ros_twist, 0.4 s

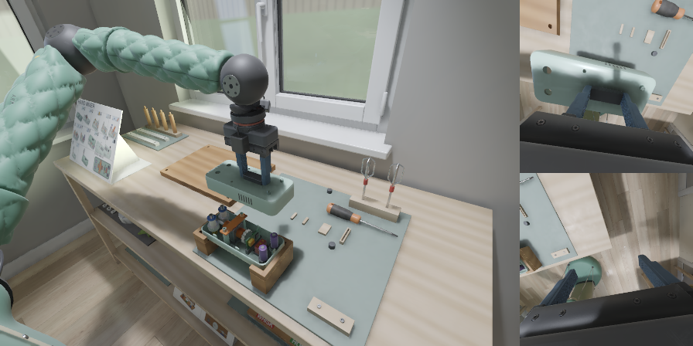R 564 -478 317, 0 0 -100, 0 -100 0, 110. L 596 13 240, 1 0 -100, 10 -100 0, 53. Base. Camera 263 -335 553, 60 59 -54, 67 -74 -7

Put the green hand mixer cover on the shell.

right_twist: {linear: {x: 0.000, y: 0.000, z: 0.000}, angular: {x: 0.00, y: 0.00, z: 0.00}}
right_gripper: {position: 0.110}
left_twist: {linear: {x: -0.108, y: -0.021, z: -0.079}, angular: {x: 0.00, y: 0.00, z: 0.00}}
left_gripper: {position: 0.043}
cmd_vel: {linear: {x: 0.000, y: 0.000}, angular: {z: 0.000}}
